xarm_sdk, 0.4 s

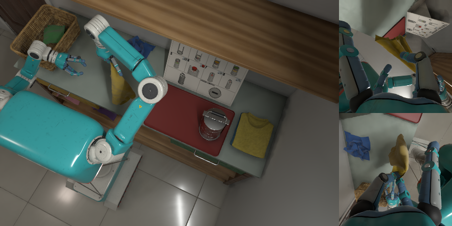R 392 -110 382, 1 0 -100, -85 53 -1, 0, tips 0 1 122, 83 0 119, 0 7 128, -76 0 122. L 365 77 223, 15 -89 -43, 98 17 -1, 30, tips 0 22 123, 96 0 108, 0 -22 123, -90 0 114. Base. Camera -44 -583 1330, 31 14 -94, 40 -92 0
right.set_servo_cartesian([392.0, -110.2, 381.8, -179.6, 0.1, -122.1])
right.set_gripper_position(0)
right.move_thumb(0.0, 0.9, 121.7)
right.move_index(82.6, 0.0, 119.1)
right.move_middle(0.0, 6.7, 128.0)
right.move_ring(-75.6, 0.0, 121.8)
left.set_servo_cartesian([364.5, 76.9, 222.6, -178.5, 64.3, 101.3])
left.set_gripper_position(204)
left.move_thumb(0.0, 22.0, 122.9)
left.move_index(96.0, 0.0, 108.3)
left.move_middle(0.0, -21.7, 122.9)
left.move_ring(-89.7, 0.0, 114.0)
base.move(0.0, 0.0, 0.0)

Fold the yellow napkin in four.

right.set_servo_cartesian([390.3, -110.9, 381.8, -179.7, 0.0, -107.6])
right.set_gripper_position(3)
right.move_thumb(0.0, 25.1, 100.2)
right.move_index(84.9, 0.0, 117.2)
right.move_middle(0.0, -41.4, 85.0)
right.move_ring(-75.7, 0.0, 121.8)
left.set_servo_cartesian([365.3, 74.5, 222.7, -178.7, 64.6, 100.3])
left.move_thumb(0.0, 21.8, 122.8)
left.move_index(95.9, 0.0, 108.8)
left.move_middle(0.0, -22.3, 123.1)
left.move_ring(-93.1, 0.0, 110.8)
